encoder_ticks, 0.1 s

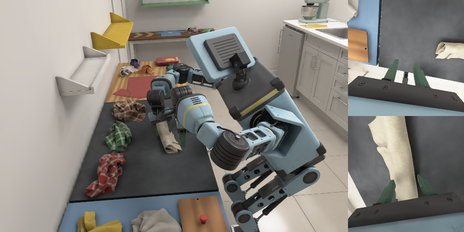R joints 138 22 -99 91 107 -91 -34, 518 -87 840, -13 -5 -99, 97 19 -14, 59. L joints 146 48 -84 115 -68 102 -109, 441 204 960, 0 0 -100, 1 -100 0, 39. Torso joints 265. Base. Camera 517 1195 1600, -4 -88 -46, -100 7 -4
3613,2299,926,3081,3264,1011,1667,59,3710,2589,1091,3361,1273,3212,812,39,265,0,0,2048

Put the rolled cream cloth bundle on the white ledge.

3607,2299,924,3083,3258,1015,1668,59,3710,2589,1091,3361,1273,3212,812,39,265,0,0,2048
